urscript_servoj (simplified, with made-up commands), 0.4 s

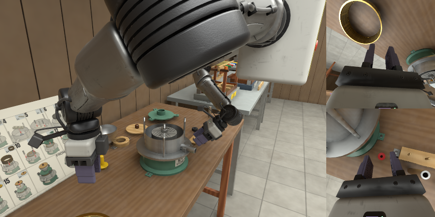R joints 64 1 -147 120 -6 -94 -50, 251 -4 65, 67 31 -67, 43 -90 1, 45. L joints 93 95 -123 116 76 -64 56, 305 520 189, -1 0 -100, 53 -85 0, 30. Torso joints 435. Base. Camera -71 789 505, 50 -79 -34, -84 -54 1
right: servoj([1.1196, 0.0109, -2.5611, 2.0996, -0.0976, -1.6442, -0.8685])
right: rq_move(134)
left: servoj([1.6166, 1.6667, -2.1396, 2.0209, 1.3240, -1.1107, 0.9702])
left: rq_move(174)
set_torso([0.435])
set_base([0.000, 0.000, 0.0000])

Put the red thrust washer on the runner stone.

right: servoj([1.0749, 0.0586, -2.5298, 2.0727, -0.1536, -1.6181, -0.9234])
set_base([0.000, 0.000, -0.0001])
